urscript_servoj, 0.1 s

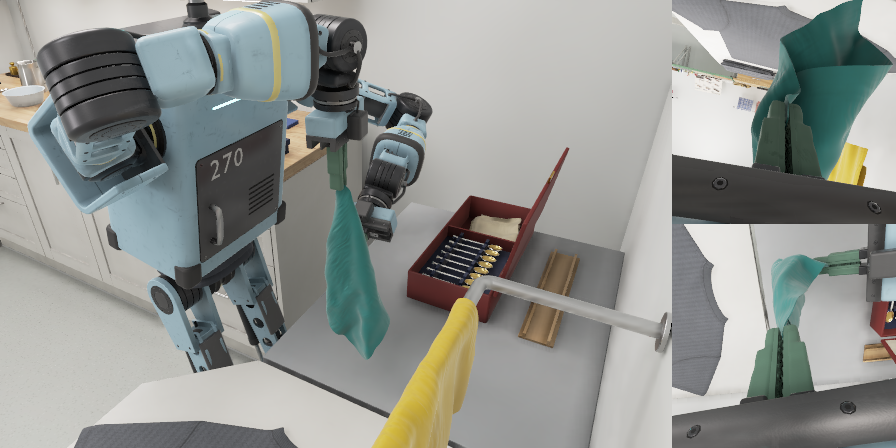R joints 132 30 -100 109 119 -86 68, 370 -99 405, 0 2 -100, -13 99 2, 2. L joints 71 41 -88 120 76 -23 -13, 348 -34 205, 8 -90 -44, 100 9 -1, 2. Torso joints 511. Base. Camera 748 -717 750, -46 73 -50, 86 52 -2
servoj([2.3018, 0.5275, -1.7529, 1.9012, 2.0776, -1.5082, 1.1823]) # right
rq_move(250) # right
servoj([1.2411, 0.7165, -1.5293, 2.1003, 1.3237, -0.4073, -0.2308]) # left
rq_move(250) # left
set_torso([0.511])
set_base([0.000, 0.000, 0.0000])

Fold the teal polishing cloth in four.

servoj([2.3058, 0.5522, -1.7654, 1.9280, 2.0854, -1.4755, 1.3180]) # right
rq_move(255) # right
servoj([1.2759, 0.7369, -1.5388, 2.1147, 1.3734, -0.4502, -0.2588]) # left
rq_move(253) # left
